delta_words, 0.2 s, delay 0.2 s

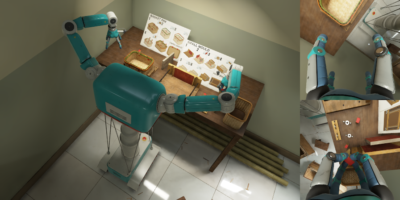R 589 1231 1033, -9 99 4, 99 9 7, 16, tips 0 -14 122, 9 0 122, 0 15 122, -13 0 123. L -210 1146 1382, 0 100 0, 77 0 -64, 126, tips 0 73 123, 73 0 123, 0 -73 123, -73 0 123. Base. Camera 1461, 5 80 60, 100 -6 0

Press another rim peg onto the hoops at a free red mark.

R left 1 away 3 tipaway 0 close 15t500527481i466501470m500463467r538500465 L left 2 down 1 away 1i500500500 B500493615
